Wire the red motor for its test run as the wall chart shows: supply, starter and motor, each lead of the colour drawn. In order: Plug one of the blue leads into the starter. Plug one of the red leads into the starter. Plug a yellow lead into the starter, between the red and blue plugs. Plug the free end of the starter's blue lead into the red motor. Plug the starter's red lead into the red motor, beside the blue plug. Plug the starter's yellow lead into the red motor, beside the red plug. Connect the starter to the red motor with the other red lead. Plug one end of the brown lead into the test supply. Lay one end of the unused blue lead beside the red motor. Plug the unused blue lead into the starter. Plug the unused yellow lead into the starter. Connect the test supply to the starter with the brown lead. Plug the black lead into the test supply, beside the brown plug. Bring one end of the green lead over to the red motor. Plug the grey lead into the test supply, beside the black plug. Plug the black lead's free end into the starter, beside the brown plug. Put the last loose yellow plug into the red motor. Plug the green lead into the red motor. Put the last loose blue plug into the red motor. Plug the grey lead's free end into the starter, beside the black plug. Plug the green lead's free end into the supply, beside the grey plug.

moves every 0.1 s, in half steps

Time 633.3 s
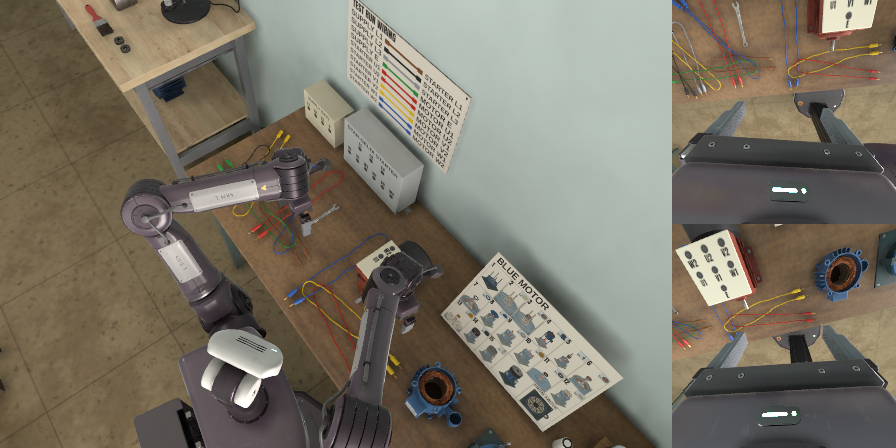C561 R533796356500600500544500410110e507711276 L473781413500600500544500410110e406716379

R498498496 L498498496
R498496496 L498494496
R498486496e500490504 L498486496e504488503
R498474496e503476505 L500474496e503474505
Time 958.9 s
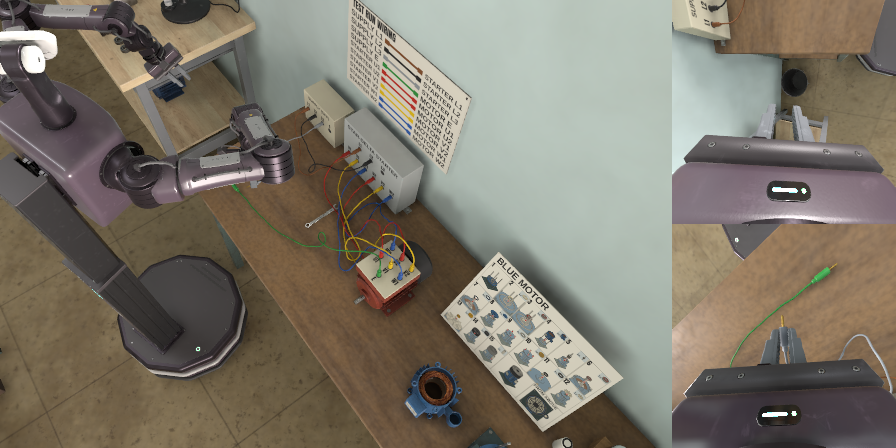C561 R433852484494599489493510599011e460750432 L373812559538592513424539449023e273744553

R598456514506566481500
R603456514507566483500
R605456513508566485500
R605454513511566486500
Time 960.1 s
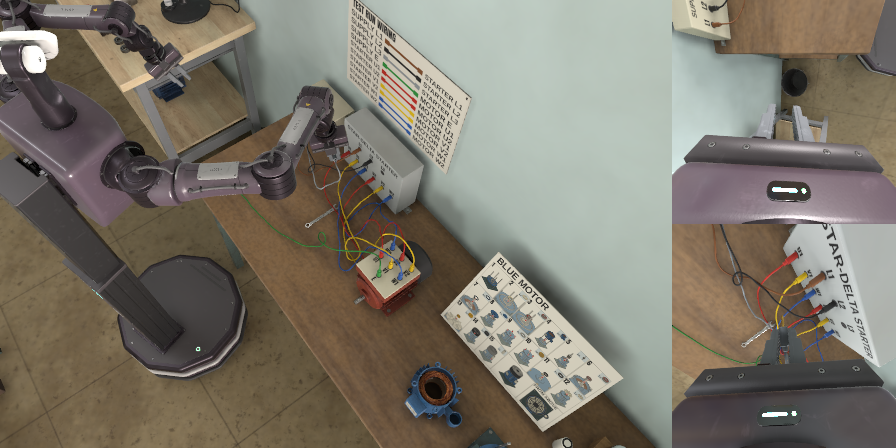C561 R499827492519598510598480507011e462744417 L373812559538592513423539449023e273744553

R555508480526562494500
R548518474529562495500
R544522472530562497500
R541522471530558498500
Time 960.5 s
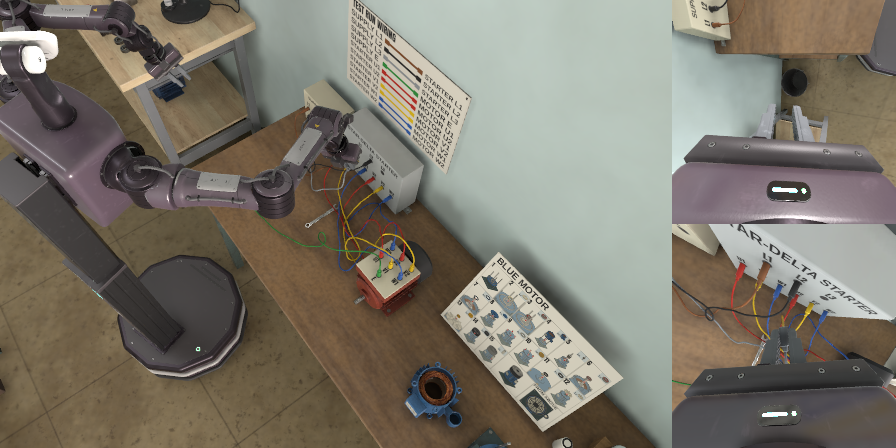C561 R511831486529594519588481457011e462748407 L373812559538592513424539449023e273744553

R541524475533556499500
R539530479531550500500
R537534484525542501500e497512486
R531534491519532502500e500512504
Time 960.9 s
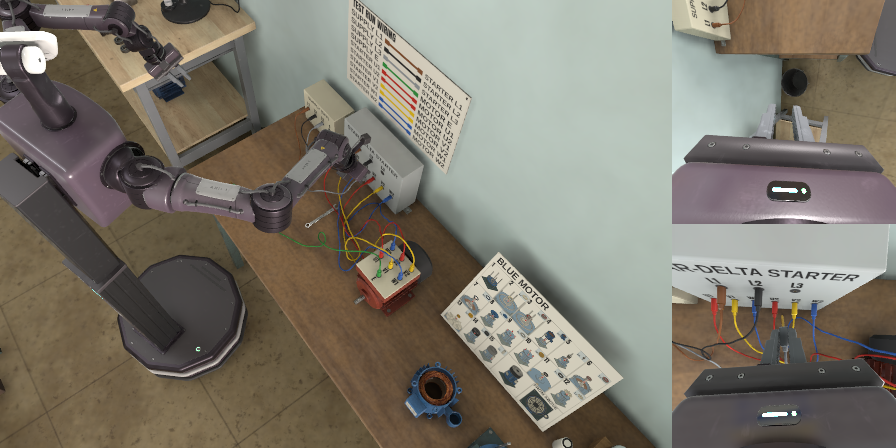C561 R520839482537589527567495426011e461752400 L373812559538592513424539449023e273744553

R524532499514522502500e501514511
R515526499509512500500e502512513
R507514501506506499500
R502504499
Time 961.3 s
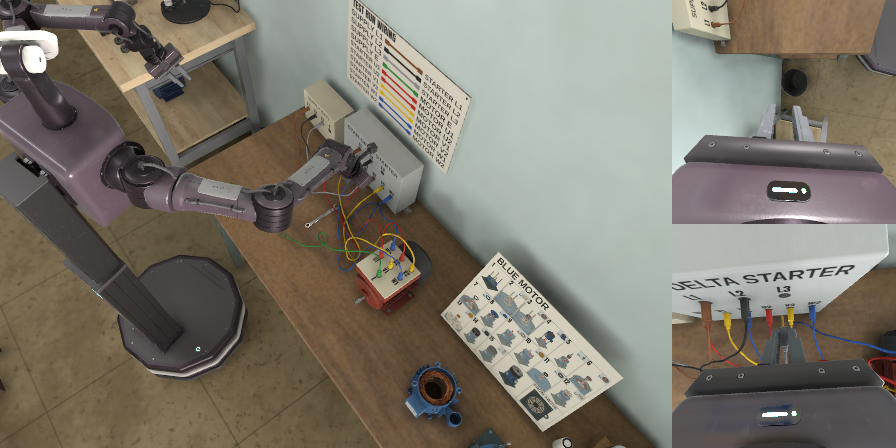C561 R523844482539587529560500420011e461754401 L373812559538592513423539449023e273744553

hold
hold
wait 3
R496498500
R494498501
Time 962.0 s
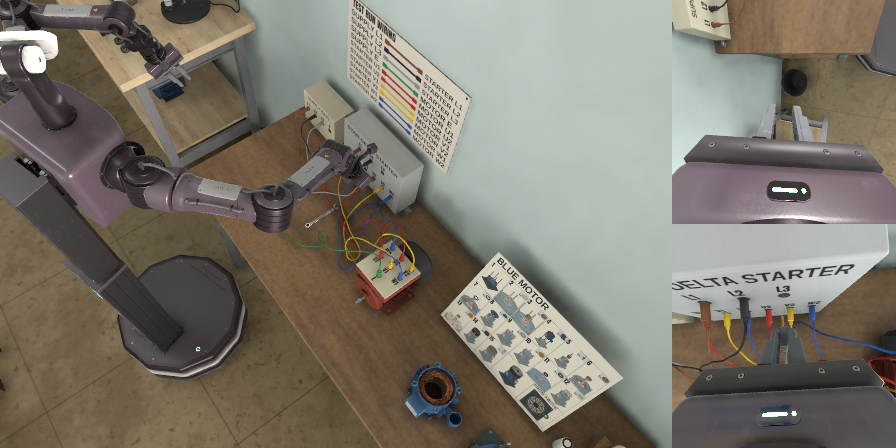C561 R523844482539587529560500420011e461754401 L373812559538592513423539449023e273744553

hold
hold
hold
R503496501
R509496500
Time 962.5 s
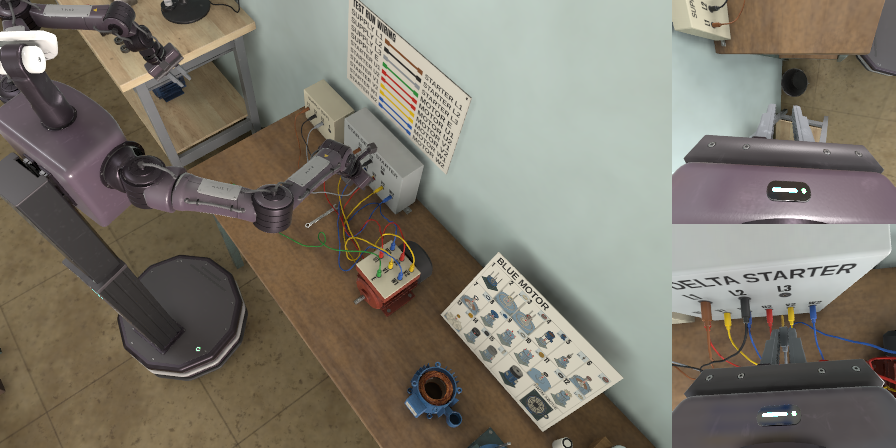C561 R524844482539587529560500420011e461754401 L373812559538592513423539449023e273744553

R515496504
R520496508
R519498511498500501500
R514498511
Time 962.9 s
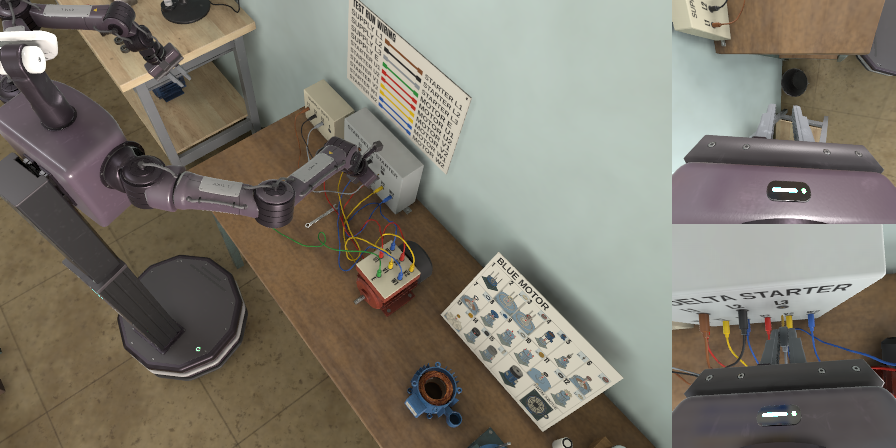C561 R527844484538588529560500420011e461755406 L373812559538592513423539449023e273744553

R512496510
R511496508
R505496506
R504496505
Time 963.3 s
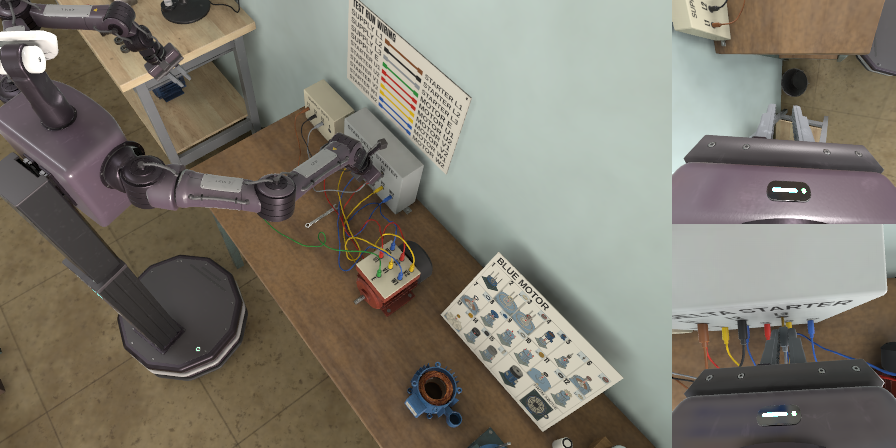C561 R531844486538588528560500420011e462756410 L373812559538592513423539449023e273744553

hold
hold
R509496509
R517496516
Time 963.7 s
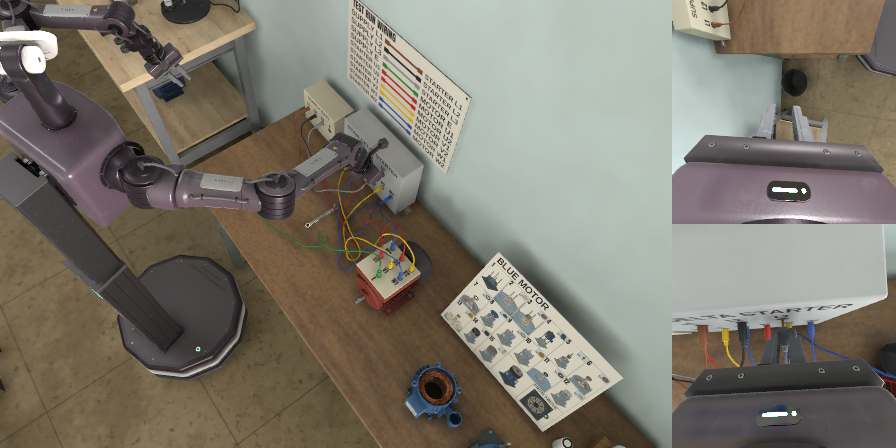C561 R532844486538588528560500420011e462756411 L373812559538592513424539449023e273744553

R523498520
R524498522
hold
R518498514
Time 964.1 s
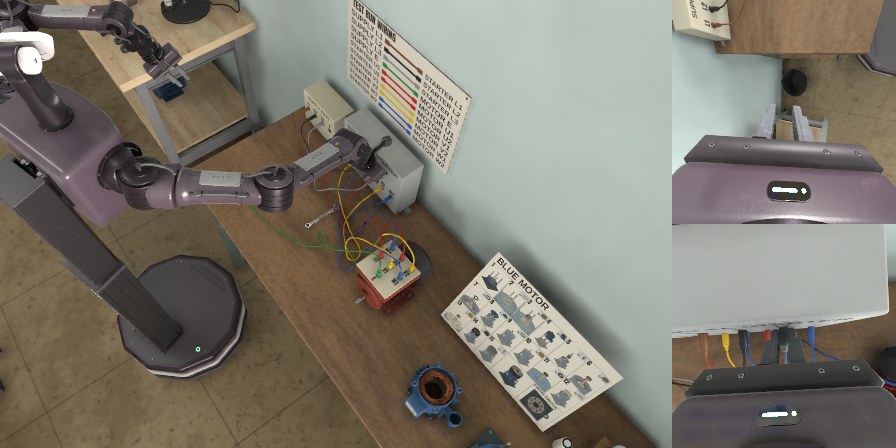C561 R533844488537589527560500420011e462757417 L372812558538592513424539449023e273744553

hold
hold
R512498510
R505498506
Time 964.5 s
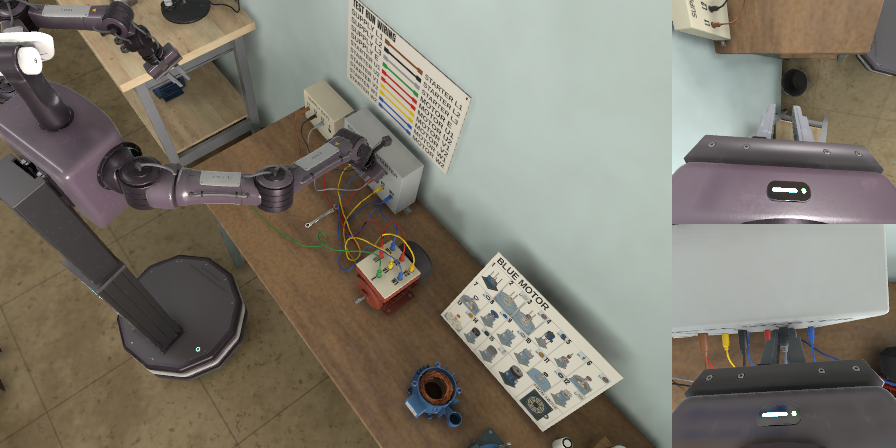C561 R533844488537589527560499420011e462757417 L373812559538592513424539449023e273744553

R499498503
R496498500
R496498500
hold
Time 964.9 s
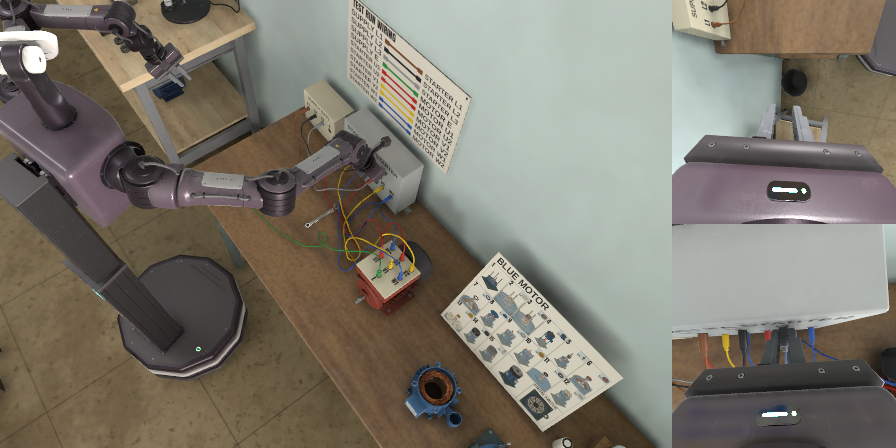C561 R533844488538588528560500420011e462756413 L373812559538592513424539449023e273744553

R496496500502500499500
hold
hold
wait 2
R496496500500500500512
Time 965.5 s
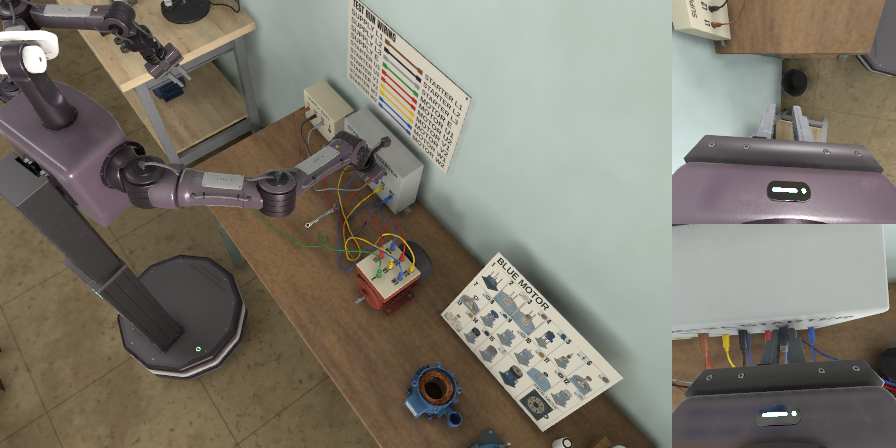C561 R533844488538588528560500420011e462756413 L373812559538592513423539449023e273744553

hold
hold
hold
R495496498
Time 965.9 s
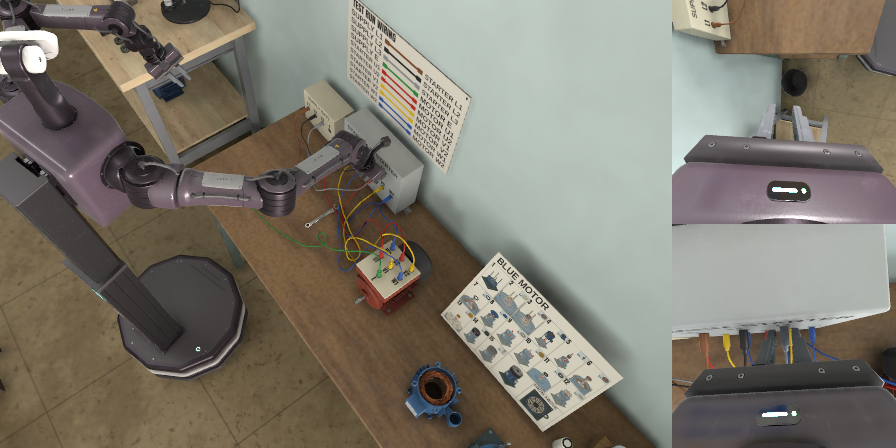C561 R533844488538588528560500420023e462756413 L373812559538592513423539449023e273744553

R496498497
R496496497
R491490495
R484482490
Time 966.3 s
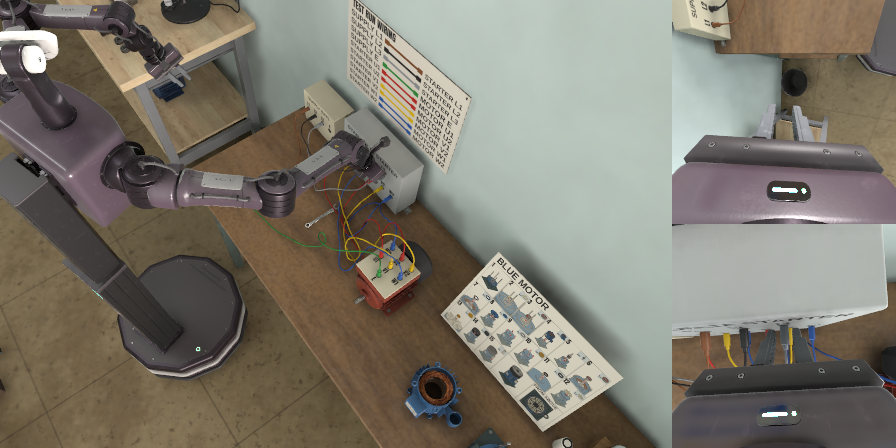C561 R532843487538588528560500420023e462756412 L373812559538592513423539449023e273744553

R475472486500498500500
R463468483500494500500e499480467
R449472487496488502500
R432480498495478503500
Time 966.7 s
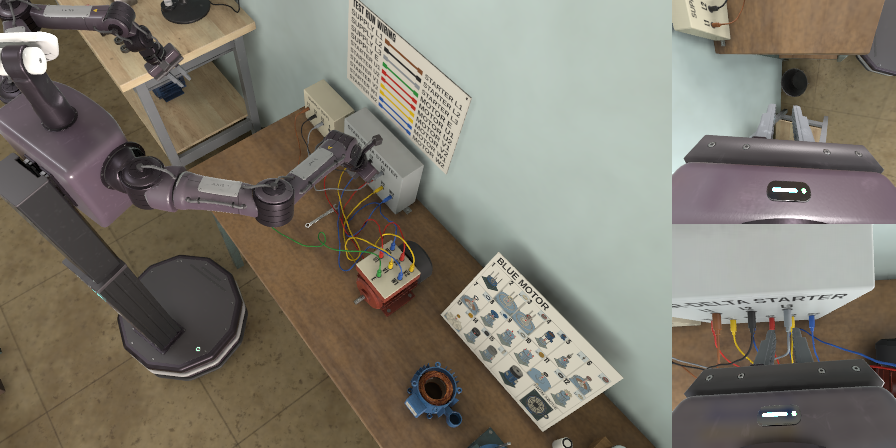C561 R525838485537588529563499423023e461752403 L373812559538592513423539449023e273744553

R414494511494466505500
R401508520493458508500
R389516528493450508500
R385520530495446507500
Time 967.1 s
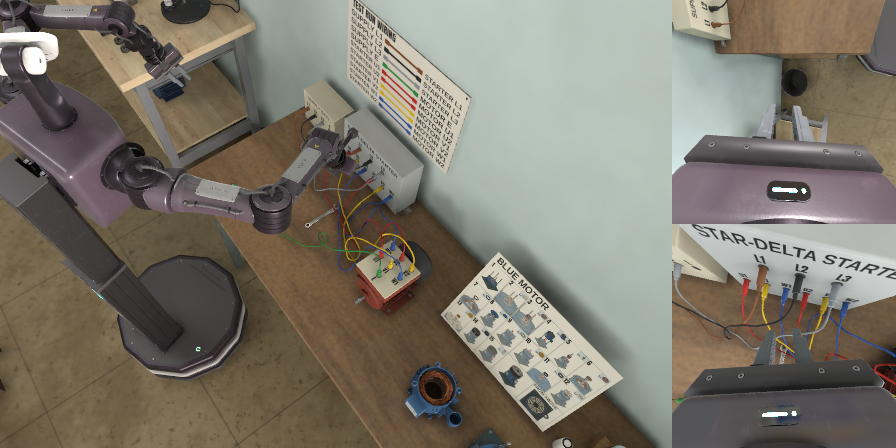C561 R504839489522591534584499446023e460752399 L373812559538592513423539449023e273744553

R383520530496444506500e503500516
R383520533498444505500e503496516
R383520533503444505500
R383520530505444506500
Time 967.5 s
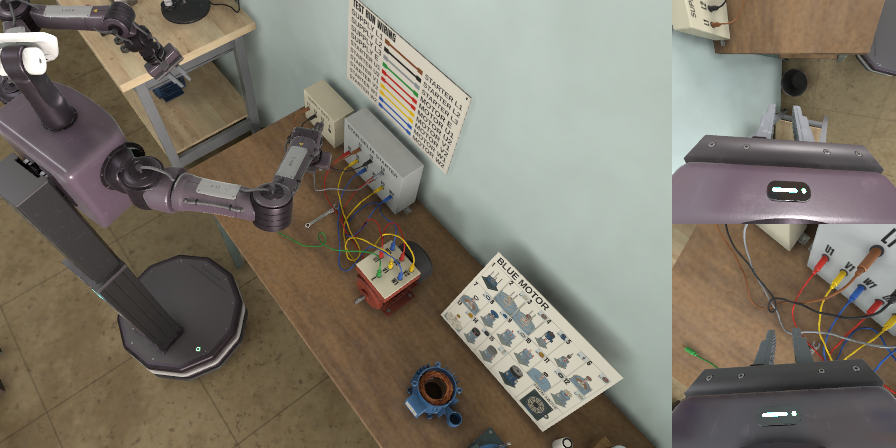C561 R478844496503592538599503487023e461752401 L373813559538592513423539449023e273745553

R384518532509444505500
R385520530513446503500
R385518530515446504500
R385522525514450502500e502512532
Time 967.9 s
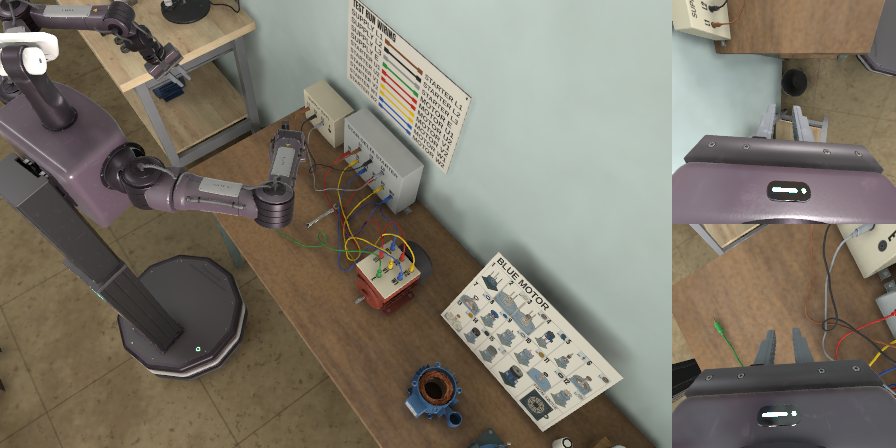C561 R456848502485589543597505524023e461755405 L373812559538592513423539449023e273744553

R388526517516456501500
R394530503514464502500
R400536487510472502500
R408540476507482501500
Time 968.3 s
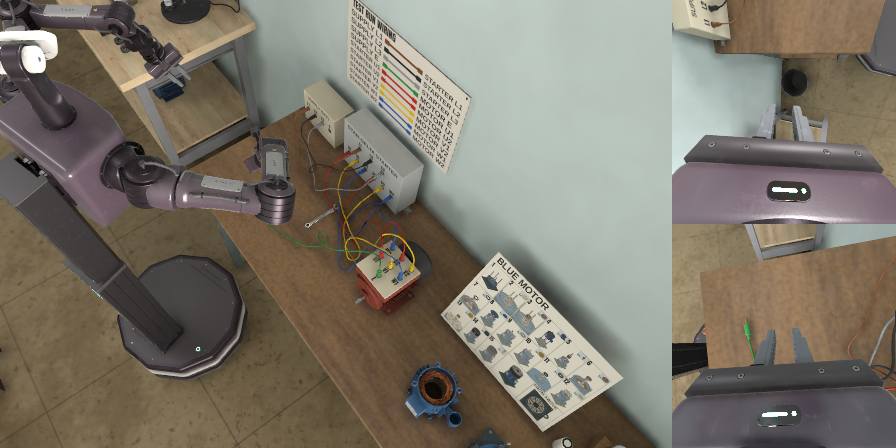C561 R429855505469584544583501556023e461759409 L373812559538592513423539449023e273744553

R416542470505488502500
R428538471504492503500
R441532475503496501500e498514510
R457524481502498499500e499508512
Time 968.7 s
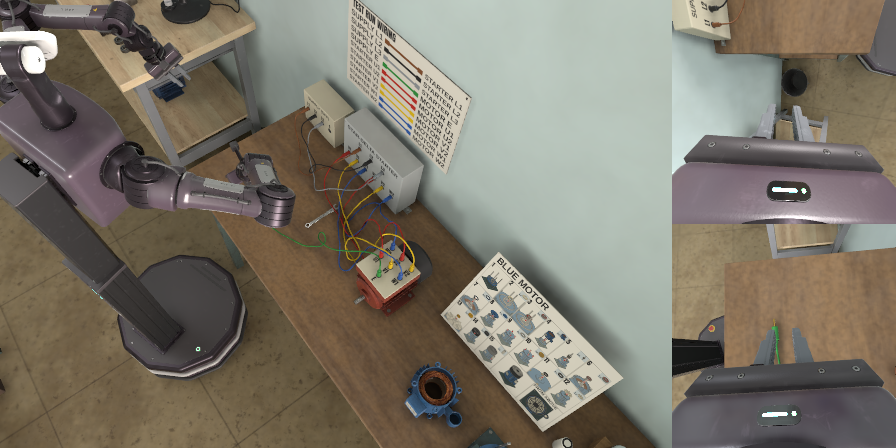C561 R413864499465582545579500561023e460764410 L373812559538592513424539449023e273744553

R472514489500498500500e498510510
R483506493
R494500496
hold
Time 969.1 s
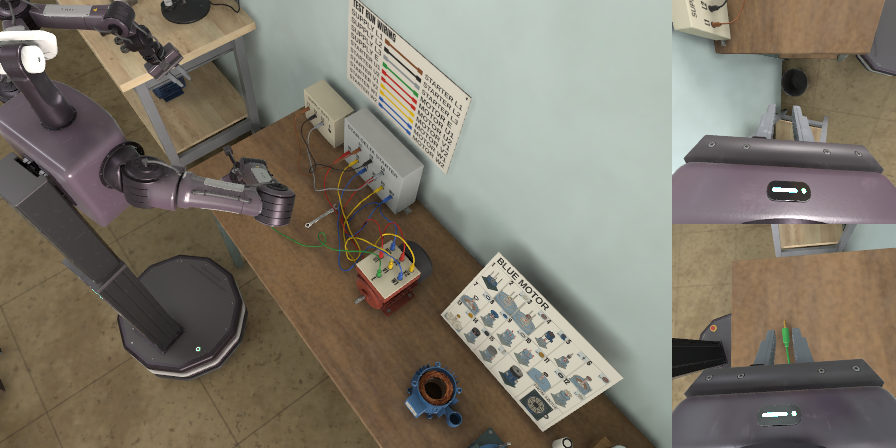C561 R409866497465582544578500562023e460766411 L373812559538592513424539449023e273744553

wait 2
R501500497
hold
R501500497
hold
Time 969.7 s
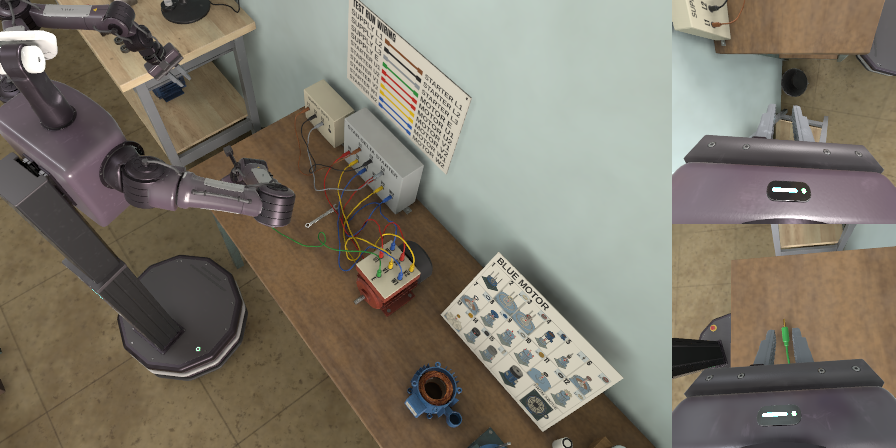C561 R409867497465582544579500562023e460766410 L373812559538592513424539449023e273744553

hold
hold
R497510499
R496524502503500501500
R496536502
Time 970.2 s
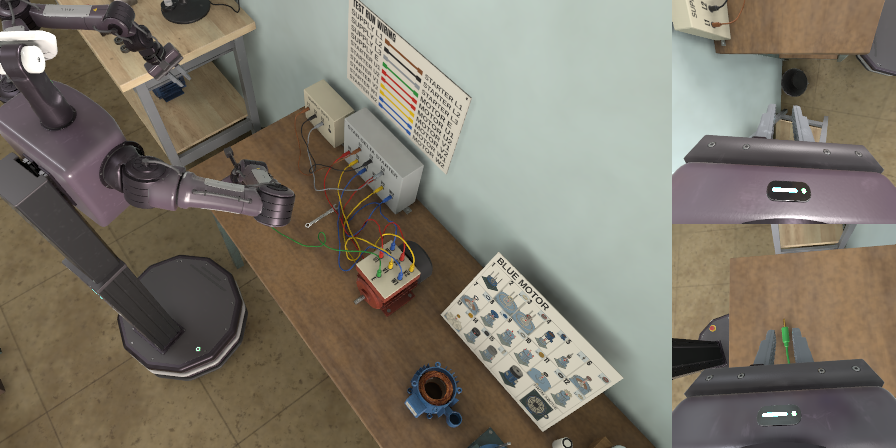C561 R409869497464582545578500562023e460767411 L373812559538592513424539449023e273744553

R495540504503500501500
R495538504
R496530502
R498520501
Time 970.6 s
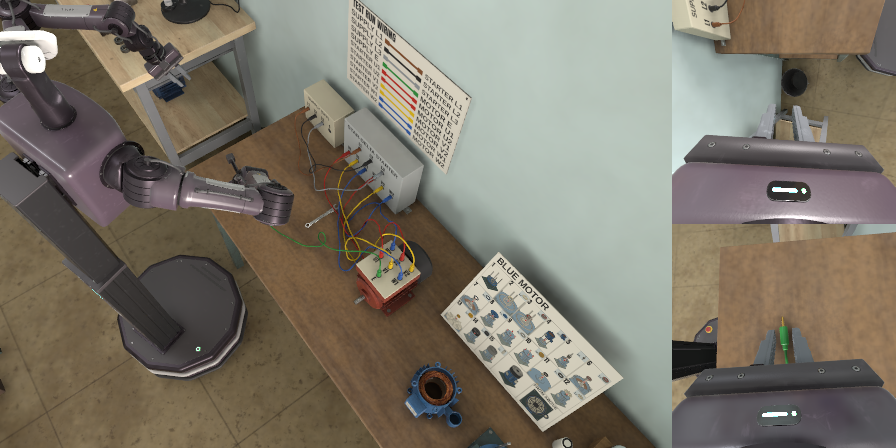C561 R408878499464581546578500562023e458772415 L373812559538592513424539449023e273744553

R497514499
hold
R499500498
R499500498
hold
R499498498500500500477
hold
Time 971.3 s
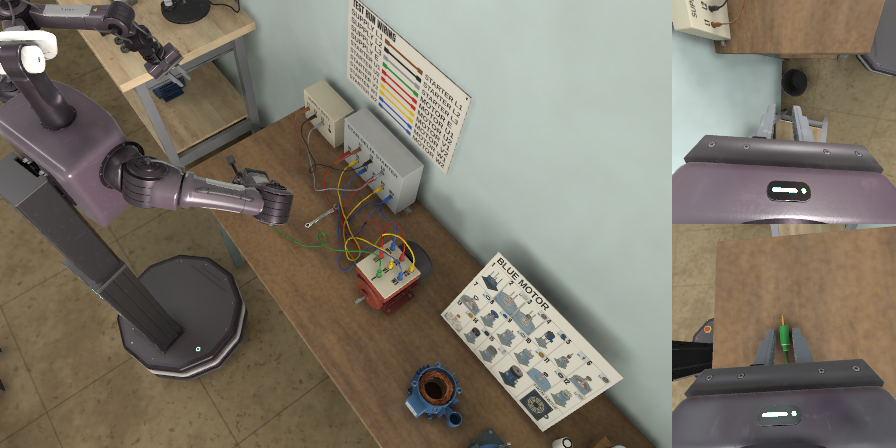C561 R408880499464581546578500562023e458773415 L373812559538592513424539449023e273744553

hold
hold
hold
hold
hold
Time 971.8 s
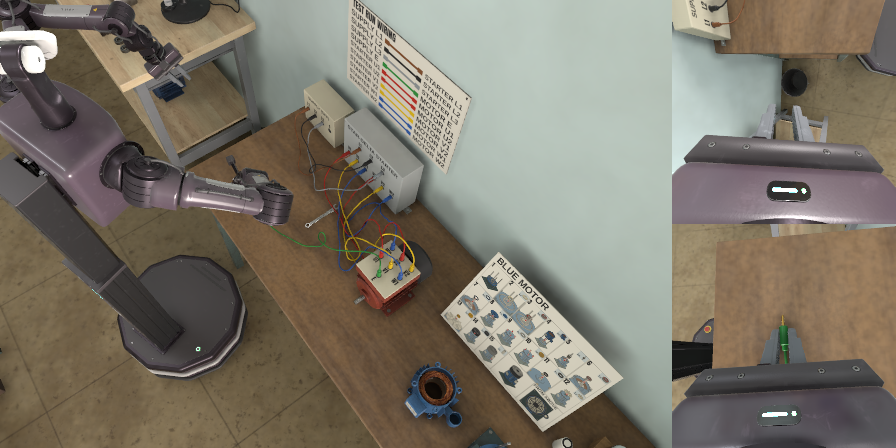C561 R408880499464581546578500562011e458773415 L373812559538592513424539449023e273744553

R499492498
R501484497
R504470498
R506454499499502498500
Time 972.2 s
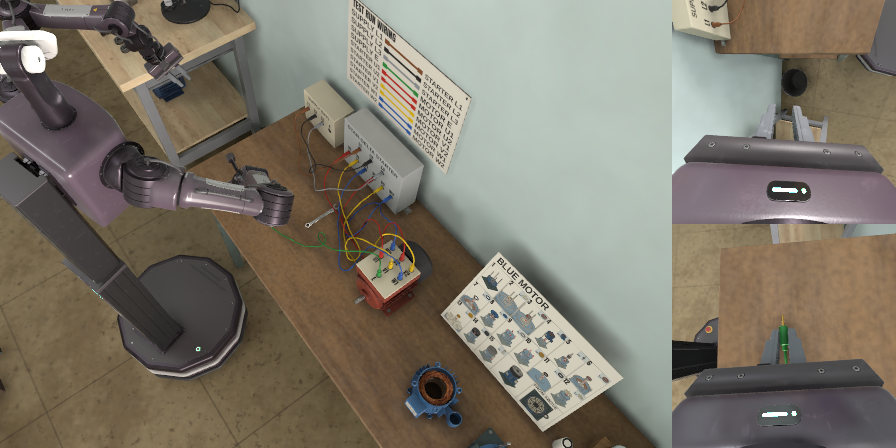C561 R409875499464582546579500562011e459771414 L373812559538592513424539449023e273744553

R512436501499508494500e509466482
R518420505498512492500e510458480
R522406509497518488500e510454480
R527396514497522484500
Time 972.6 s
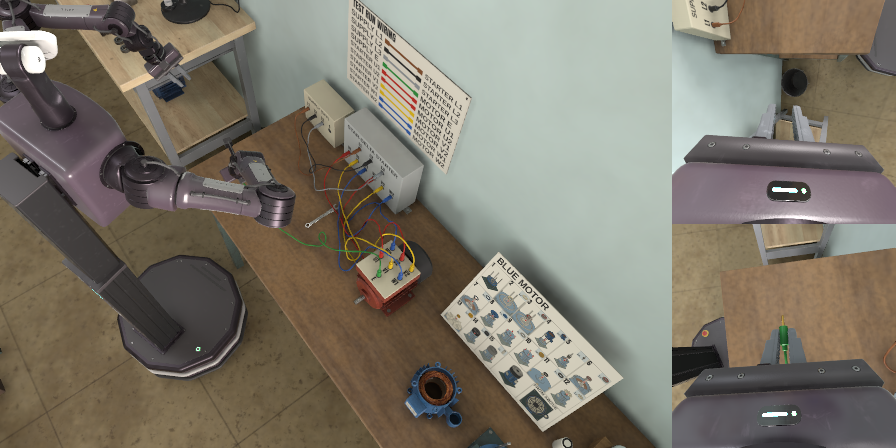C561 R413856500476585548585494552011e461762408 L373812559538592513424539449023e273744553

R530390516497524481500
R534388519497526481500
R536392523498530483500
R541402524499532485500e506458535
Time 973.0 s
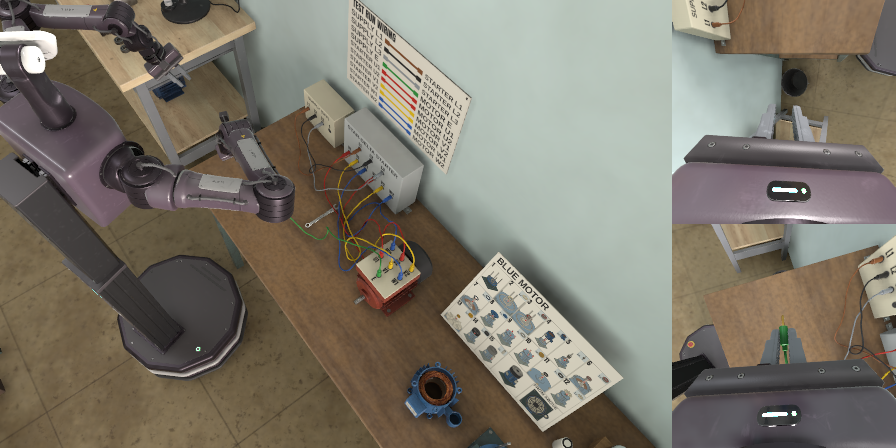C561 R421832505498587550593483533011e462754408 L373812559538592513424539449023e273744553

R548420530500538491500
R558442536500544496500
R567470541499552503500
R574488546502558508500
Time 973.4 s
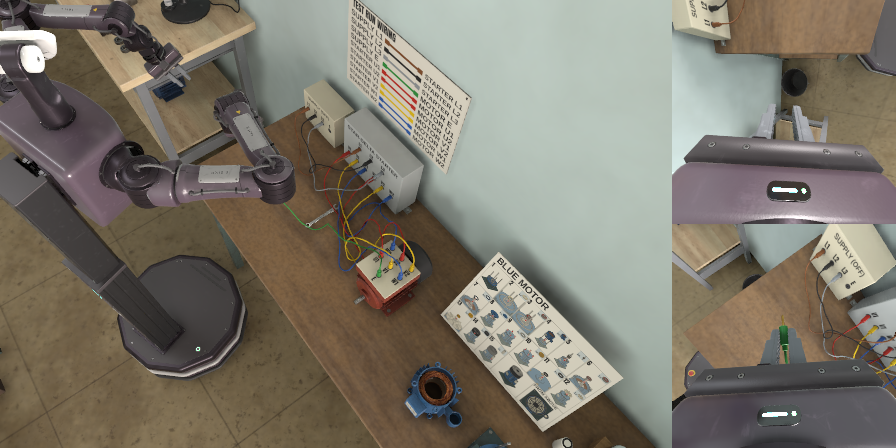C561 R435822513516587547598483498011e462748417 L373812559538592513424539449023e273744553

R578498551505560511500
R580502550505560511500e495502554
R580506550509560509500e493500555
R579512548511558508500
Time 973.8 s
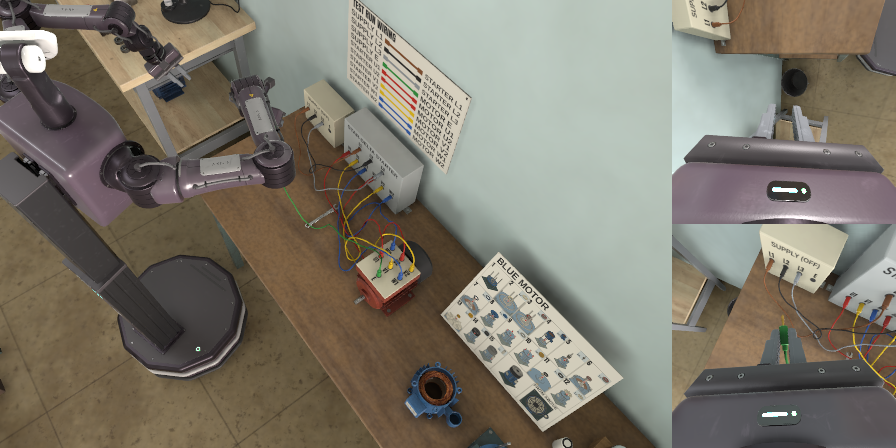C561 R454823525530587540588492453011e461748428 L373812559538592513423539449023e273744553

R575526543512552505500
R568542538512544501500
R560560531510534497500
R549574523510524497500
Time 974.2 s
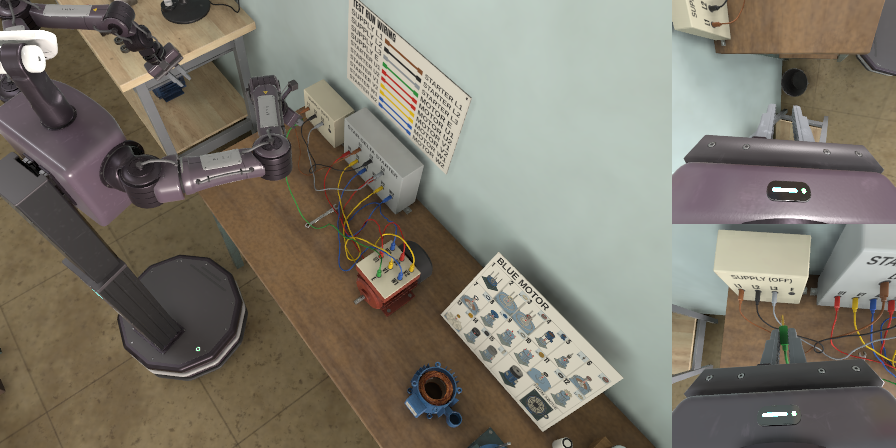C561 R468834534540584536570497428011e459754437 L373812559538592513424539449023e273744553

R539582516509518496500e486540527
R531582514507512496500e484534530
R529578513505510497500
R526572512504508498500
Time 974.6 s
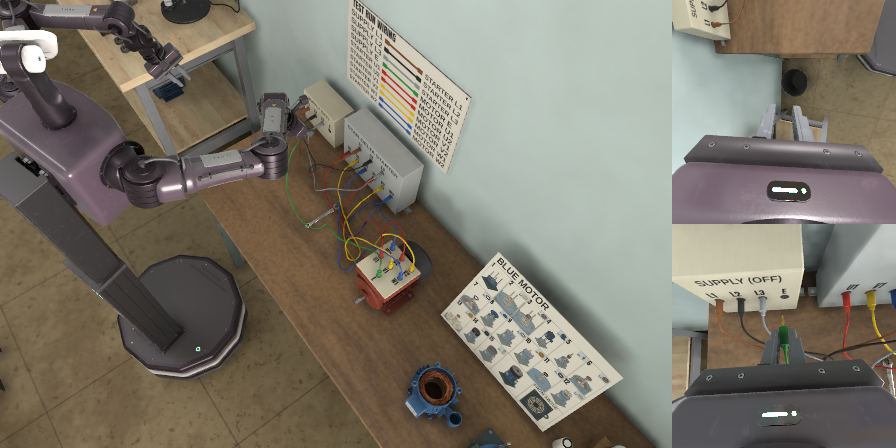C561 R476852537546582535561499421011e456762443 L373812559538592513424539449023e273744553

R521562512504504498500
R516548510504502498500
R512532505
R507518501
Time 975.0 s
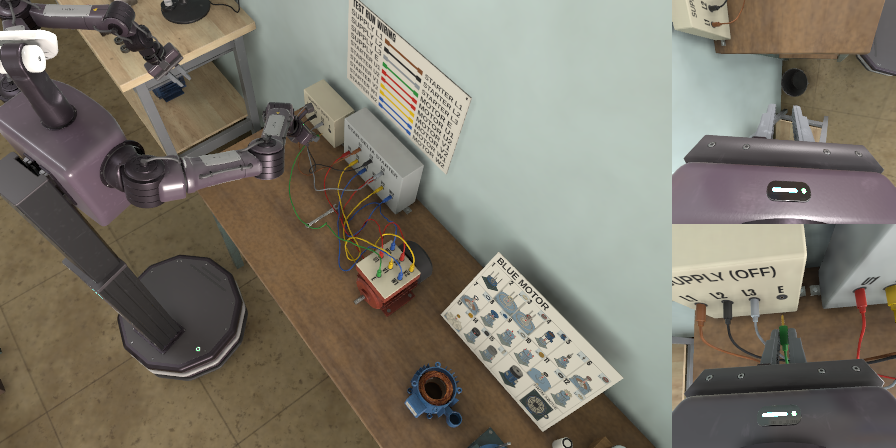C561 R480862540547581535560500420011e452768447 L373812559538592513424539449023e273744553

R502508499
hold
hold
R503498501
R509498505
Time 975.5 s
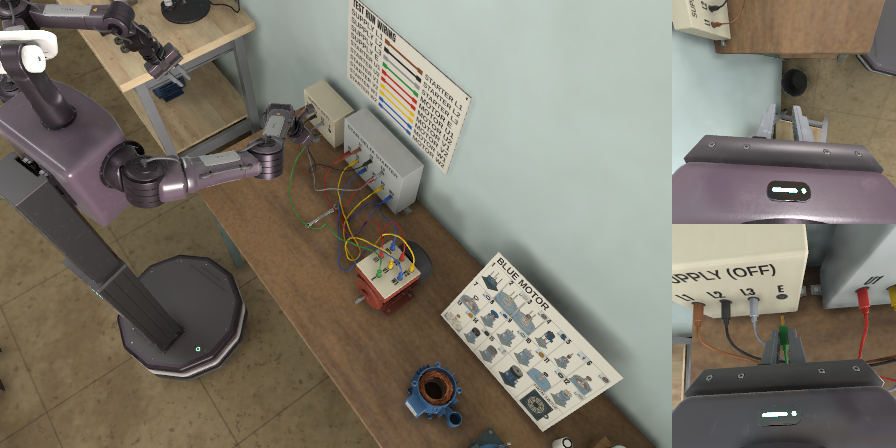C561 R480862540547581535560500420011e452769448 L373812559538592513424539449023e273744553

R515498508
R519498511
R517498512
R513498509
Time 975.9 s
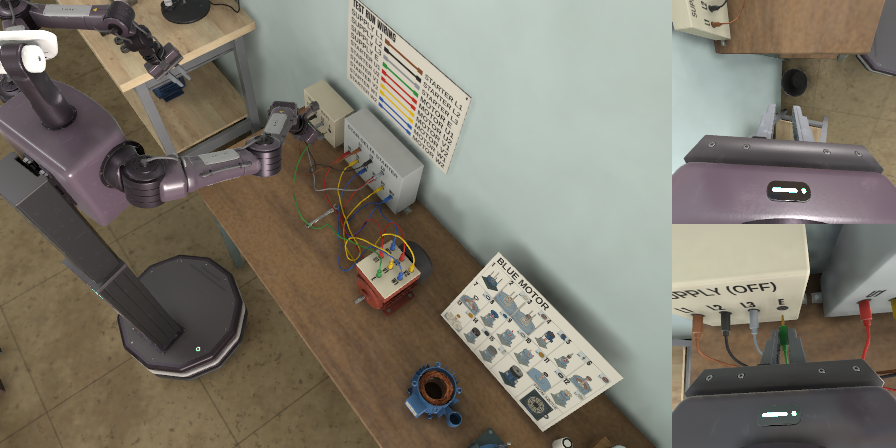C561 R484863543547581535560500420011e450770450 L373812559538592513424539449023e273744553

R512498507e487498524
R510496506e488498521
R509496505
R506498504502502499500
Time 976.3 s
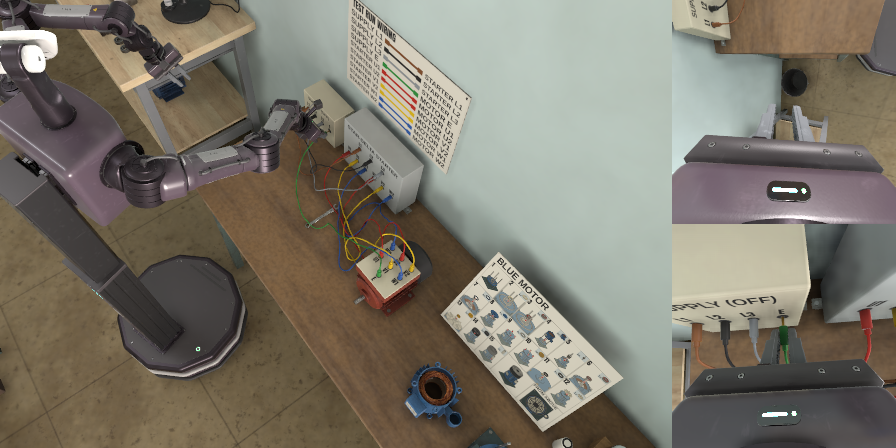C561 R487863545547581535560500420011e449769453 L373812559538592513424539449023e273744553

hold
hold
R503498501
R511498508
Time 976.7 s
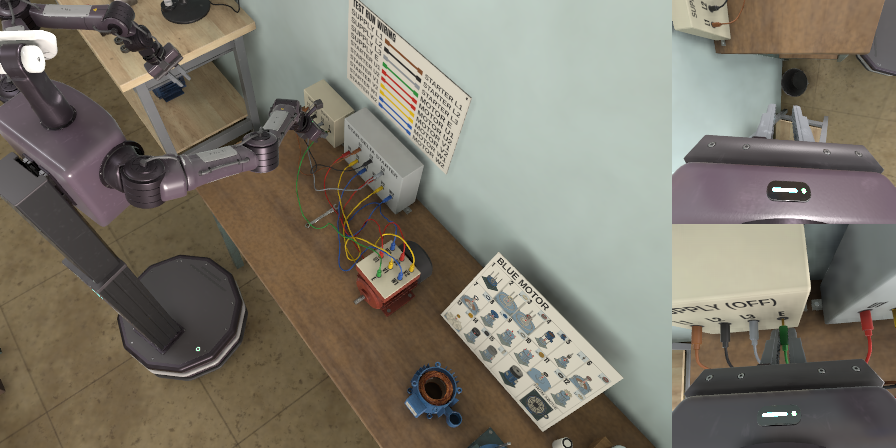C561 R487863545547581535559500419011e448770453 L373812559538592513424539449023e273744553

R518498514
R521498516
R524498517
R521498516
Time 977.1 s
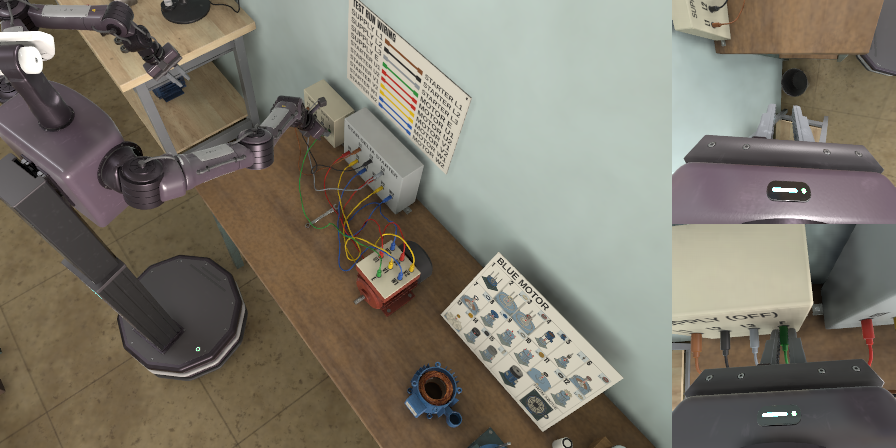C561 R489863547546582534559499420011e445771457 L372812558538591513424539449023e273744553

hold
hold
R512498507
R506498504
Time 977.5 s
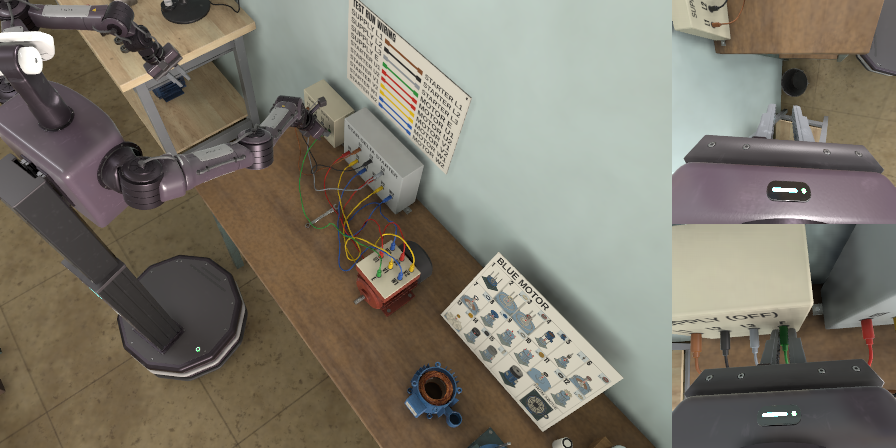C561 R489863547547582534559499419011e445771457 L373812559538592513424539449023e273744553

R502498499
R496498497
R496498497
hold
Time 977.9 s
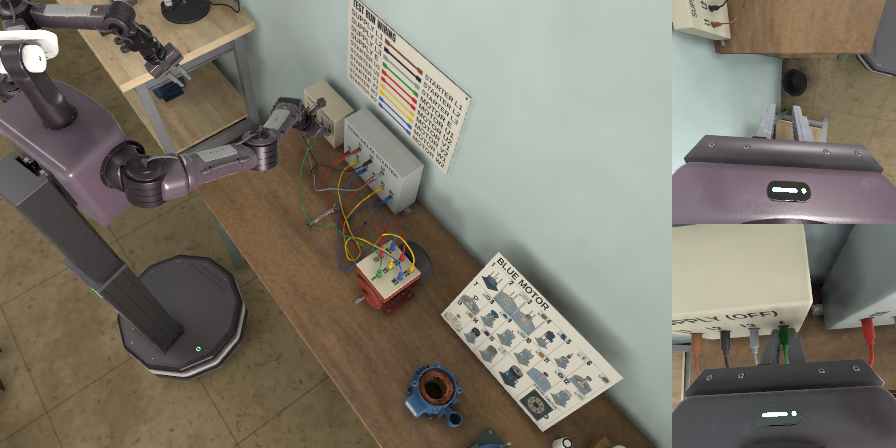C561 R489863547547581535559500419011e447770455 L373812559538592513424539449023e273744553

hold
hold
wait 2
R496498497500500500512
hold
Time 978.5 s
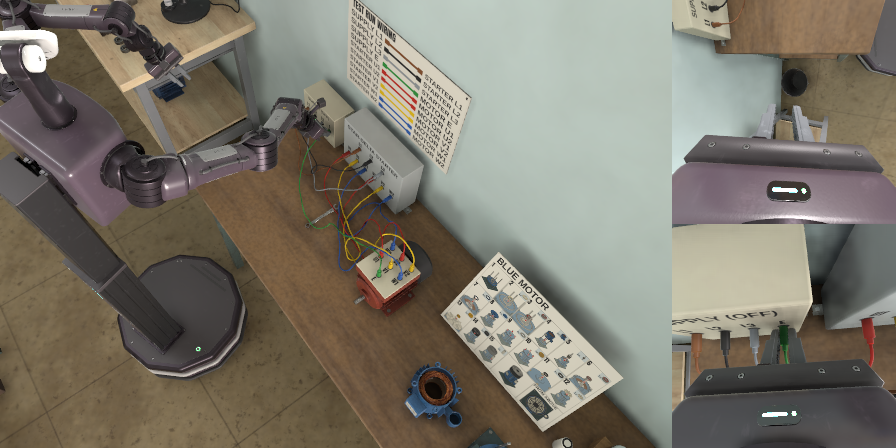C561 R489863547548581535559500419011e447770455 L373812559538592513424539449023e273744553

hold
hold
hold
hold
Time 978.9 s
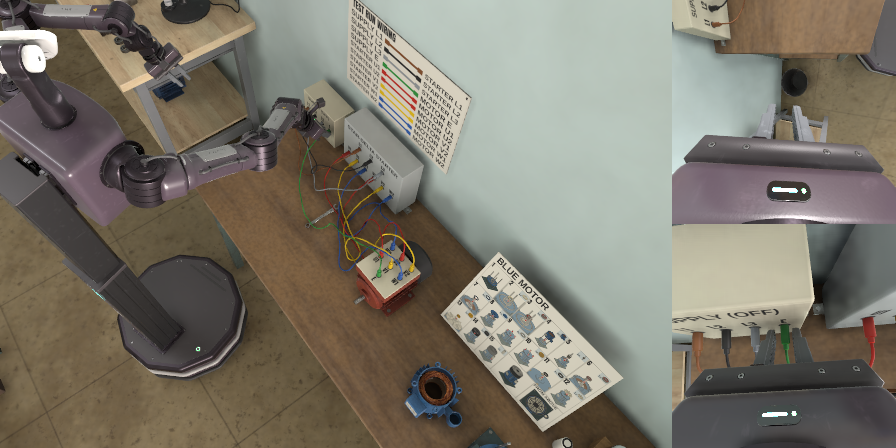C561 R489863547547581535559500419023e447770455 L373812559538592513424539449023e273744553

R496494493
R490488489
R480476483
R472462474
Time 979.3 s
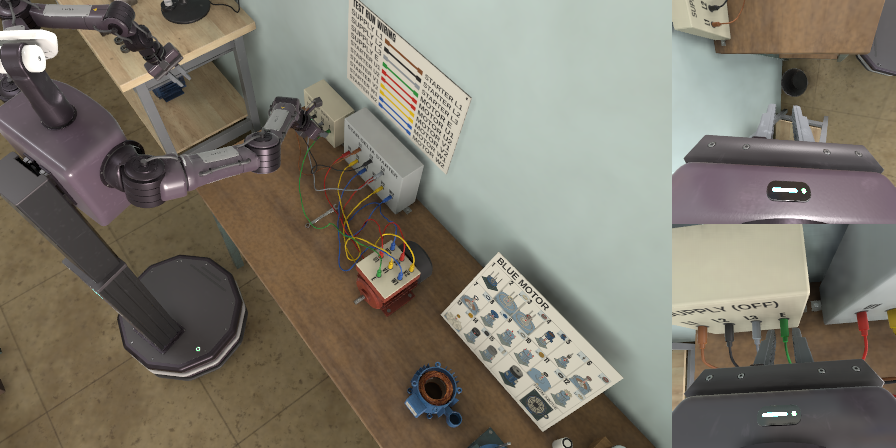C561 R486859544548581535559500419023e449769452 L373812559538592513424539449023e273744553

R463452469e524470472
R456446468
R444444467
R427450465
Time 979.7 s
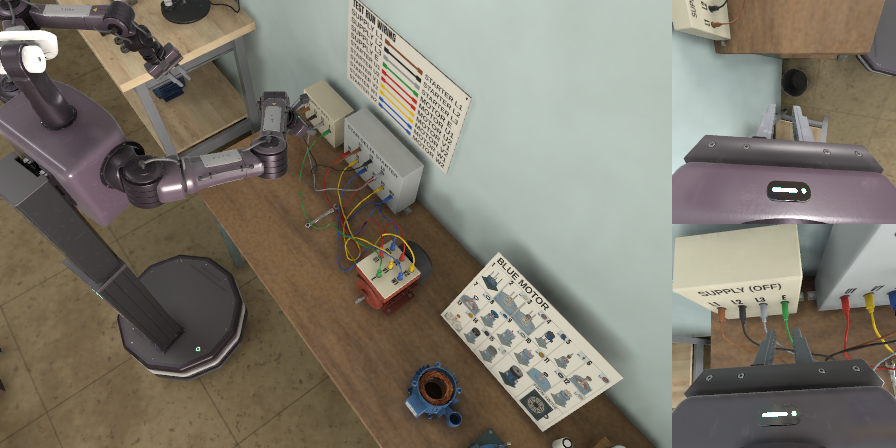C561 R474847537548581535559500419023e455762444 L373812559538592513424539449023e273744553

R413460463
R406466464e502494499
R416474470e498494510
R440482478
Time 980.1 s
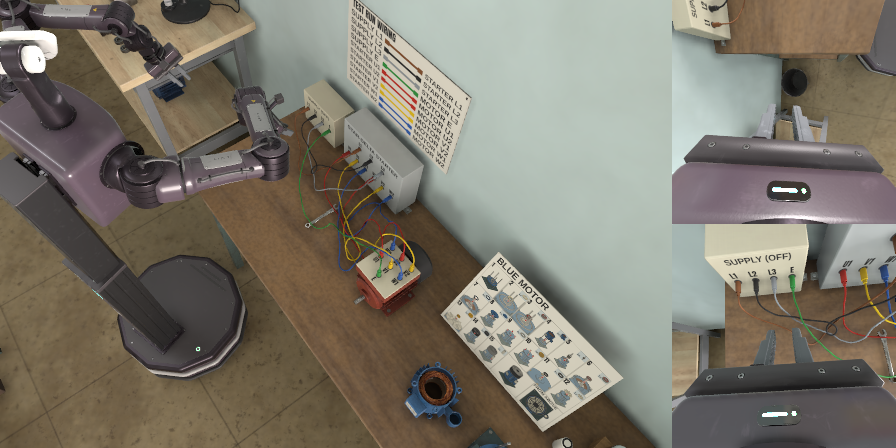C561 R456840531548581536559500420023e456761441 L373812559538592513424539449023e273744553

R464492486
R485498492
hold
hold
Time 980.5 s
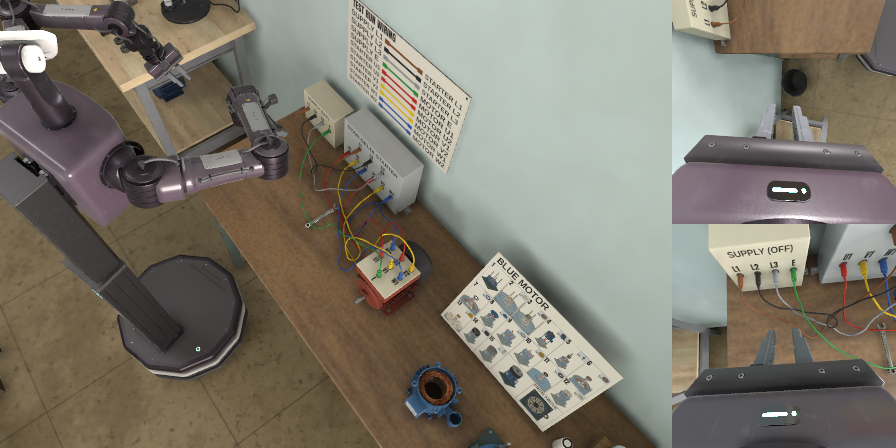C561 R453840529548581535559500419023e456761442 L373812559538592513424539449023e273744553

hold
hold
hold
hold
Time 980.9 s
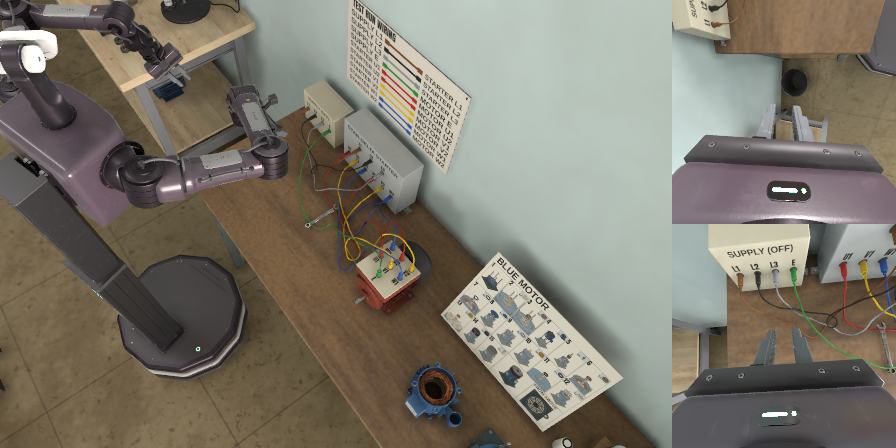C561 R453840529547581535559500419023e456761442 L373812559538592513424539449023e273744553

hold
hold
hold
hold
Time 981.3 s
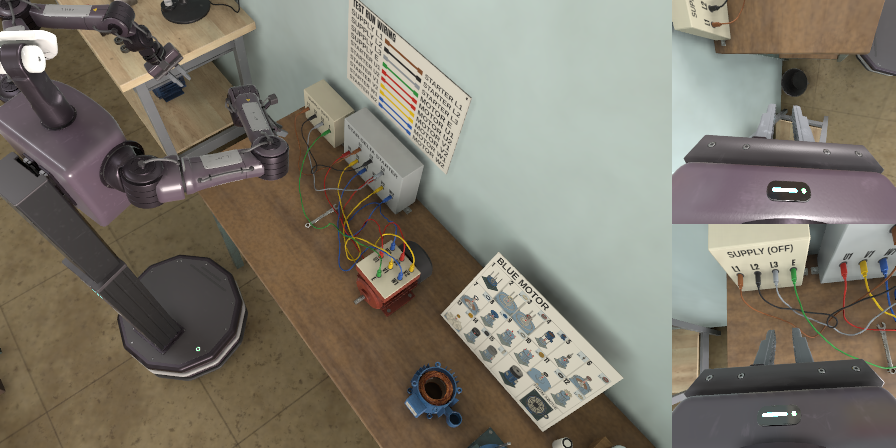C561 R453840529547581535559500419023e456761442 L373812559538592513424539449023e273744553

done
